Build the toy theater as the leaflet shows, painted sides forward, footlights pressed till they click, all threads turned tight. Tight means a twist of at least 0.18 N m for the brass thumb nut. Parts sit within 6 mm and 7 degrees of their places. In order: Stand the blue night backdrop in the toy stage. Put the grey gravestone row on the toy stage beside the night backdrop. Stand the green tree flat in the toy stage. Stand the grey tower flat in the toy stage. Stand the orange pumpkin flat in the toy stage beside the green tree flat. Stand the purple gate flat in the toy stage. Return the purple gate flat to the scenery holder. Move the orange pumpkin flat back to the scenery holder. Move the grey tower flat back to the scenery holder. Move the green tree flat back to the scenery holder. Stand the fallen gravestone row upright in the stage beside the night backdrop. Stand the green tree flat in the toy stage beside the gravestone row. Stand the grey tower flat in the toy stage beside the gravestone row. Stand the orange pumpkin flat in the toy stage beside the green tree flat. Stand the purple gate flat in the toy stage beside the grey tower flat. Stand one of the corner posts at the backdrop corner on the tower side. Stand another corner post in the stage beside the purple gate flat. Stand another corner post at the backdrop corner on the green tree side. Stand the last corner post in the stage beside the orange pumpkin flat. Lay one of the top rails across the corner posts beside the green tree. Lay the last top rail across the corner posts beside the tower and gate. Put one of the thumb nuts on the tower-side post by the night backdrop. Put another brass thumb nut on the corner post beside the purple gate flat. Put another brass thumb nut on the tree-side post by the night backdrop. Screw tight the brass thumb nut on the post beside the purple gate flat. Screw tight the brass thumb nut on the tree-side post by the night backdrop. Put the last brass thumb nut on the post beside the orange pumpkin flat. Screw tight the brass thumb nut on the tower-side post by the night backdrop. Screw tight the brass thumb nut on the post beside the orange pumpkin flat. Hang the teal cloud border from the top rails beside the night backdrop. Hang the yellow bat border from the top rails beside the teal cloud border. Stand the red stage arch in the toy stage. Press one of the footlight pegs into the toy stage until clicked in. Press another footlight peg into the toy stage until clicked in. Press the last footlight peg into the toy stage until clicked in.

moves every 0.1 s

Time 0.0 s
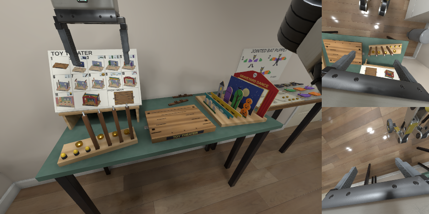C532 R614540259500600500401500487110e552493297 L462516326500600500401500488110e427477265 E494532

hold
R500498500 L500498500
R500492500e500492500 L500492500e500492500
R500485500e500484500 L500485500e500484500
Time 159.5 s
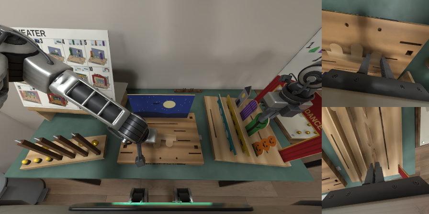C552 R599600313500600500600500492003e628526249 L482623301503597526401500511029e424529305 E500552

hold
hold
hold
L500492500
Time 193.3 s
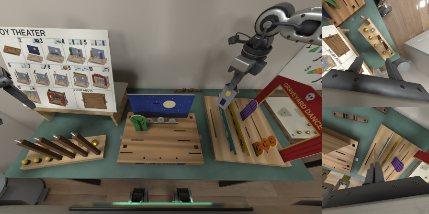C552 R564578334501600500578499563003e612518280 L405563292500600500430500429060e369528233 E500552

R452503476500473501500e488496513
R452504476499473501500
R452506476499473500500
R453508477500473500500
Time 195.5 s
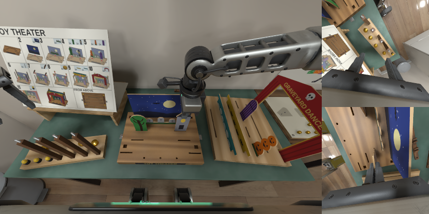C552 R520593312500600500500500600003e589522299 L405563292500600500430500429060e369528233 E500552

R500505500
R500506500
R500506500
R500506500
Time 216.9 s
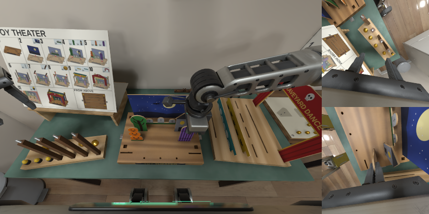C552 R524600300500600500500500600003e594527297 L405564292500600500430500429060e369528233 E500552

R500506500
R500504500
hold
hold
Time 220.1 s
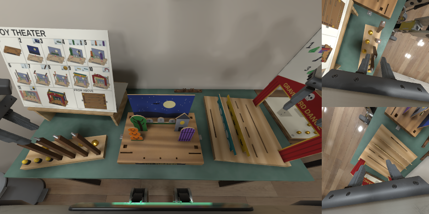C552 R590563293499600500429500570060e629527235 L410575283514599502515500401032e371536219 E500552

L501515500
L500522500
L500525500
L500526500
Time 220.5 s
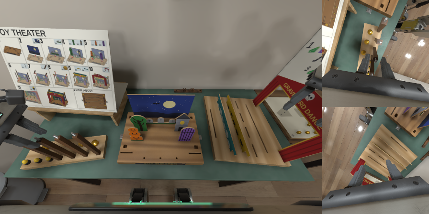C552 R590563293500600500429500570060e629527235 L410584283514599502514499401032e371536218 E500552

L500525500
L500519500
L500512500
L500506500
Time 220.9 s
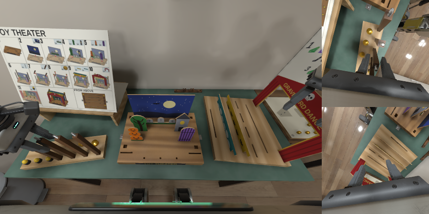C552 R590563293500600500429500570060e629527235 L410592283514599502514500401032e371535218 E500552

hold
hold
L500499500500500501468
hold
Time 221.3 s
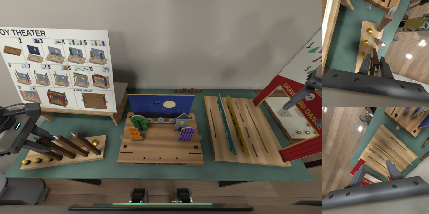C552 R590563293500600500429500570060e629527235 L410593283514599502515500401013e371535218 E500552

hold
hold
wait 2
L500491500e501506500
L500480500e500505498
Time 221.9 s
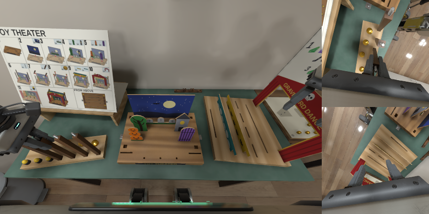C552 R590563293500600500429500570060e629527235 L410591283513599502514500401013e371536218 E500552

L500468500e500503502
L501460500
L500451500
L500446500
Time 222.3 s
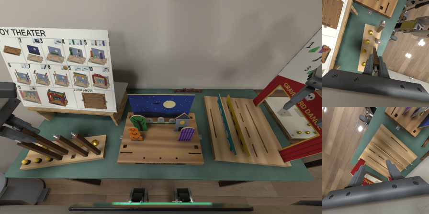C552 R590563293500600500429500570060e629527235 L410574283513599502514500401013e371536220 E500552

L500444500
L501444501
L507445503
L514447505
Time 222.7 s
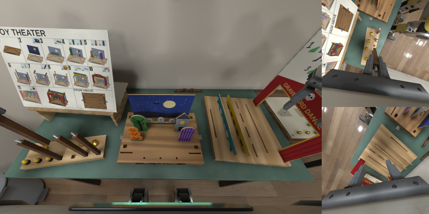C552 R590563293500600500429500570060e629527235 L412550284513599502514500401013e369530229 E500552

L525453510500501500500
L535460513500502499500
L543468516e511461541
L547475518500501500500e516459540
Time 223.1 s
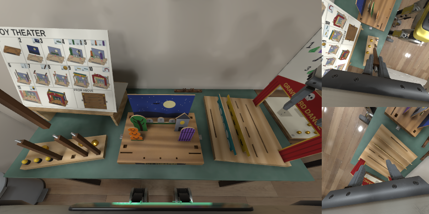C552 R590563293500600500429500570060e629527235 L425532289514599501512500401013e371515247 E500552

L550481519500501500500
L552487519500502499500
L552491519500502499500
L552494519e532472535
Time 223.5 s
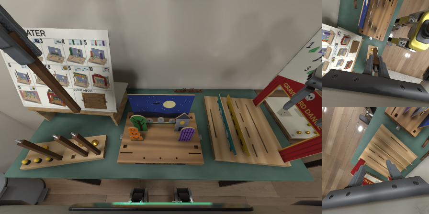C552 R590563293500600500429500570060e629527235 L447526297513599501510499401013e382500264 E500552

L553496520501502500500e535474533
L553498520e538478533
L553501520500502499500e540483531
L553503521500502499500e543486529
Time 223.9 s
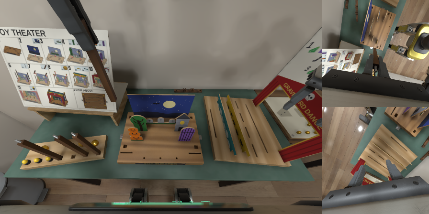C552 R590563293500600500429500570060e629527235 L470525305513599500508499400013e399490279 E500552

L553504521
L553505520501502499500
L553508520
L552509521501502499500
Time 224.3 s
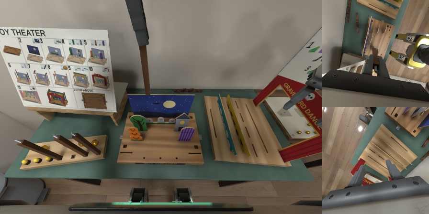C552 R590563293500600500429500570060e629527235 L493527314513599500505500400013e419486290 E500552

L552510520
L552511520501502500500e552503512
L551514520e554505509
L550516521500502500500
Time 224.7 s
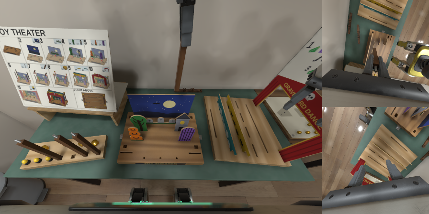C552 R590563293500600500429500570060e629527235 L516532322513599500502500400013e442488296 E500552

L549519521
L545522519501501499500
L534524514501501499500
L520528510
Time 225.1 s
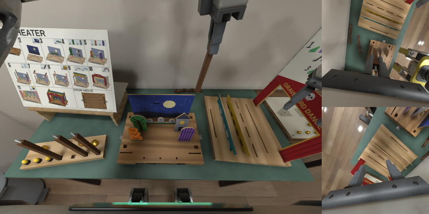C552 R590563293500600500429500570060e629527235 L534541329513599499500499400013e463496297 E500552

L508537506
L502545502
L499551501
L499554500
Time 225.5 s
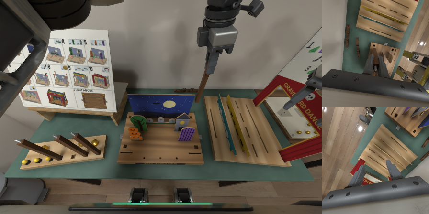C552 R590563293500600500429500570060e629527235 L537559330513599500500500400013e464504301 E500552

L500555500
L500551500
L500539500
L499526500
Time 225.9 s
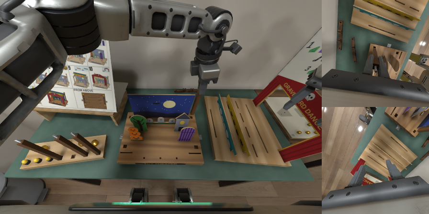C552 R590563293500600500429500570060e629527235 L537580330513599500500500400013e463514303 E500552

L500514500
L500507500
hold
hold
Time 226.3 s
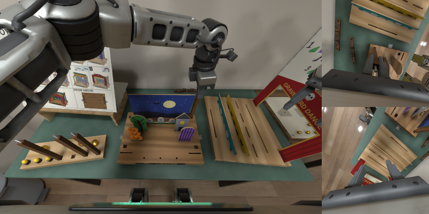C552 R590563293500600500429500570060e629527235 L537585330514599500500500400013e463516304 E500552

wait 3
L500501500
L501504500500501500500
L501506500e503499499
L501506499e502499499
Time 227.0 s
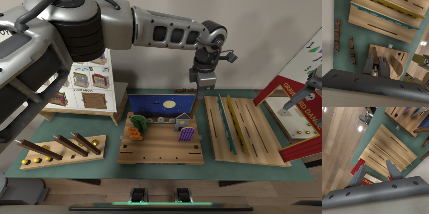C552 R590563293500600500429500570060e629527235 L537586330513599500500500400013e464517303 E500552

L501505499
L501505500
L501506500
L500506500
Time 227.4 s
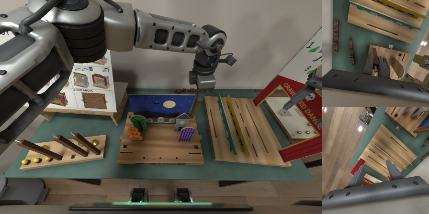C552 R590563293500600500429500570060e629527235 L537588330513599500500500400013e465518303 E500552

L500506500
L500505500
L500505500
L500506500
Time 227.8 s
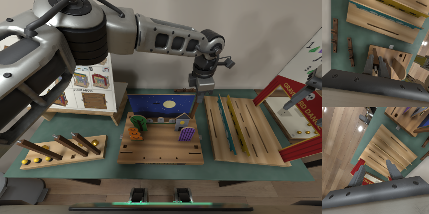C552 R590563293500600500429500570060e629527235 L537591330513599500500500400013e465519304 E500552

L500506500
L500505500
hold
hold
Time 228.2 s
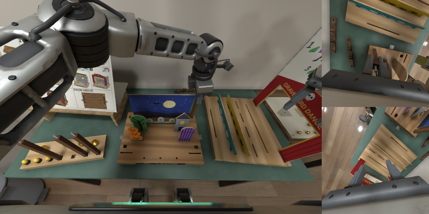C552 R590563293500600500429500570060e629527235 L537593330513599500500500400013e465520304 E500552

hold
L500500500500500500513
hold
hold
hold
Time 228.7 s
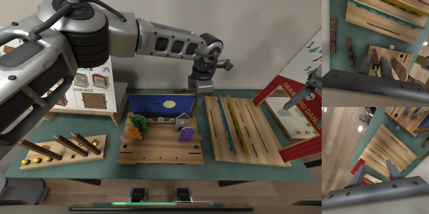C552 R590563293500600500429500570060e629527235 L537593330513599500500500400026e465520304 E500552

L500495500
L500486500
L500476500
L500468500
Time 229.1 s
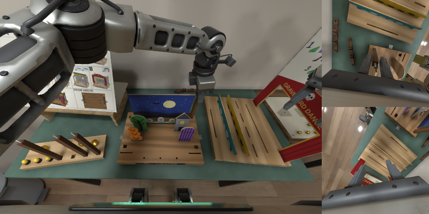C552 R590563293500600500429500570060e629527235 L537587330513599500500500400026e465517303 E500552

L496466499500502500506
L489470495500505500500
L478476490500509500500
L465481485500514499500
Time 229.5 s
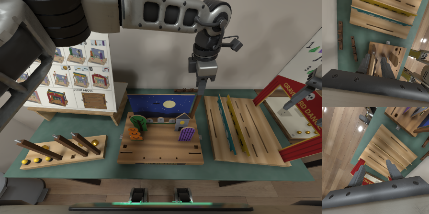C552 R590563293500600500429500570060e629527235 L532574328514599499492500400032e458509304 E500552

L456486481499517498500
L452489479499519498500
L451491479499520499500
L451493479499520499500
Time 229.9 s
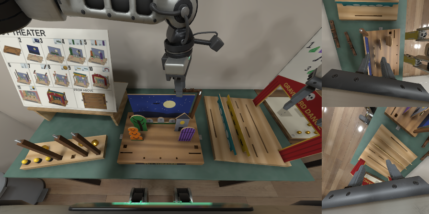C552 R590563293499600500429500570060e629527235 L513569319515599495466501406032e435505303 E500552

L450495478499520499500e450498489
L449496478499520499500e451498485
L449497478498520500500
L450498478498520500500
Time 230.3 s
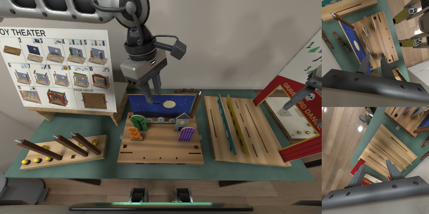C552 R590563293499600500429500570060e629527235 L491567310515598490440501420032e413505297 E500552

L450499478498521499500
L449500478498521499500
L449502478498520500500
L449503478498520500500e461510467
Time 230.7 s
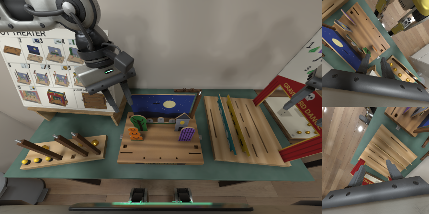C552 R590563293499600500429500570060e629527235 L470566300513598484419501442032e394510286 E500552

L449504478498520500500e464510464
L449505478498520500500
L450507479498520500500
L451511480498519500500
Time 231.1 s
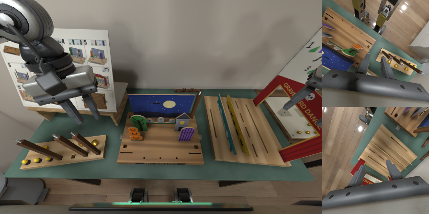C552 R590563293499600500429500570060e629527235 L448568291508597479405501468032e380516269 E500552

L458513483498516501500
L472514488499511501500
L484512494499507501500
L493509498
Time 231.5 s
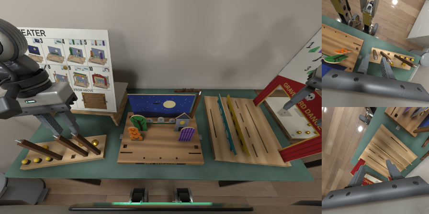C552 R590563293500600500429500570060e629527235 L435574285504597476401500485032e373521257 E500552

L497505500
L499502500500500500500
hold
hold
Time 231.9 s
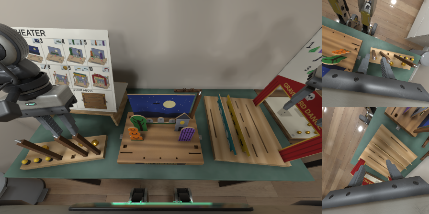C552 R590563293500600500429500570060e629527235 L434575285503597476401500486032e373522257 E500552

hold
hold
L501507500
L501515500
L500522500
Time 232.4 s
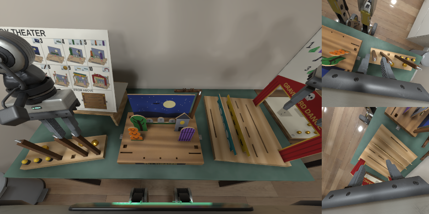C552 R590563293500600500429500570060e629527235 L435579285503597476401500486032e373523257 E500552

L500525500
L501527500e501503503
L501525500
L500519500
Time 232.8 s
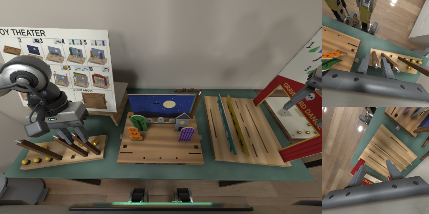C552 R590563293500600500429500570060e629527235 L435590285503597476401500486032e374525259 E500552

L500512499
L500506500
hold
hold
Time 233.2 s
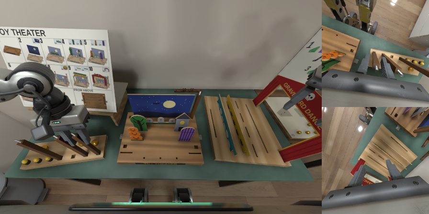C552 R590563293500600500429500570060e629527235 L435593285503597476401500486032e374526259 E500552

L500499500500500500468
hold
L500500500
hold
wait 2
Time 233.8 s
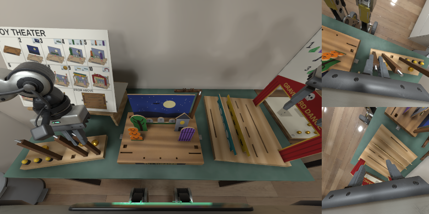C552 R590563293500600500429500570060e629527235 L435592285503597476401500486013e374526259 E500552

L500492500
L500483500
L501476500
L504473500
